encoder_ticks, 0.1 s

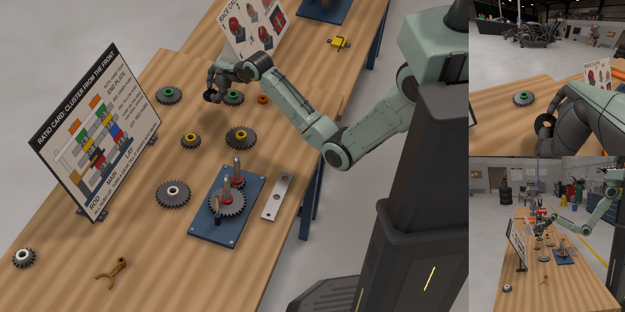R joints -37 20 95 -2 -70 42, 595 430 95, -2 44 -90, 100 7 1, 18, tips 23 30 130, 23 80 131, 8 54 76, -14 52 67. Torso joints 655. Base. Camera -890 592 1464, 66 -11 -75, -16 -99 0
1625,2275,3130,2020,1249,2528,18,23,30,130,23,80,131,8,54,76,-14,52,67,655,0,0,2048

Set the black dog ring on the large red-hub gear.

1583,2230,3233,1996,1184,2560,3,23,41,125,24,70,126,8,53,76,-14,51,68,656,0,0,2048
